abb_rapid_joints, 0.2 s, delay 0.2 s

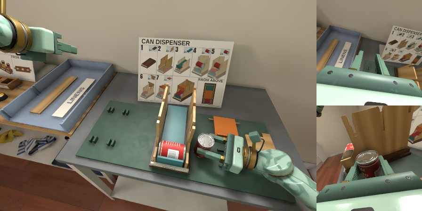R joints 23 48 -42 108 -62 42 -99, 425 -89 66, 22 97 -13, 97 -22 -1, 53. L joints 103 86 -73 132 86 -81 75, 503 367 325, 82 1 -57, 2 -100 0, 36. Torso joints 292. Base. Camera 163 16 507, 67 14 -73, 20 -98 0
T_ROB_R: MoveAbsJ [22.7,48.3,-41.7,108.3,-61.7,41.6,-99.0], vmax, fine, tool0;
T_ROB_R: g_MoveTo 53.3;
T_ROB_L: MoveAbsJ [103.0,85.8,-73.0,132.0,85.8,-81.0,74.7], vmax, fine, tool0;
T_ROB_L: g_MoveTo 35.8;
Set_torso [291.7];
Set_base [0.0,0.0,0.0];

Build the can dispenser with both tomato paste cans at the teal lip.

T_ROB_R: MoveAbsJ [23.7,49.7,-42.0,110.3,-62.2,40.5,-96.3], vmax, fine, tool0;
T_ROB_R: g_MoveTo 43.4;
